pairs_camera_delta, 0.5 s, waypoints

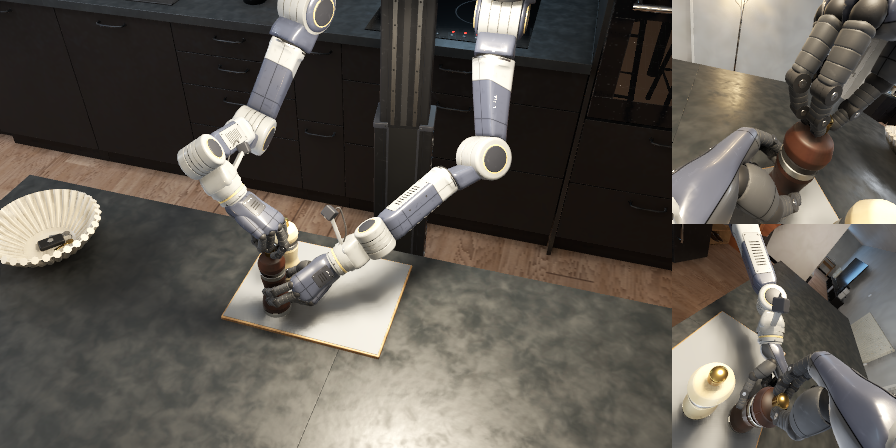R -135 50 1347, 3 75 66, 91 25 -32, 13, tips 15 32 124, 24 59 125, 6 61 125, -10 40 60, -21 40 54. L -127 130 1413, -73 21 65, 43 -60 67, 40, tips 15 -20 124, 24 -75 125, 7 -76 125, -10 -43 56, -22 -42 51. Base. Camera 2014, -3 -75 -66

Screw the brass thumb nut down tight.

R: position x=+0 y=+1 z=+0 rotation rx=+2.0 ry=+45.1 rz=+38.9 grip=-13 thumb thumb_x=+1 thumb_y=+10 thumb_z=-3 index index_x=-1 index_y=-6 index_z=-2 middle middle_x=+0 middle_y=-6 middle_z=-2 ring ring_x=+0 ring_y=+1 ring_z=-3 little little_x=+0 little_y=+1 little_z=-2 | L: position x=+0 y=+0 z=+1 rotation rx=+0.1 ry=+0.1 rz=+0.1 grip=-14 thumb thumb_x=+3 thumb_y=-33 thumb_z=-11 index index_x=-2 index_y=+16 index_z=-3 middle middle_x=-1 middle_y=+17 middle_z=-5 ring ring_x=+0 ring_y=+1 ring_z=+0 little little_x=+1 little_y=+1 little_z=+0 | base forward=+0 left=+0 turn_left=+0.0
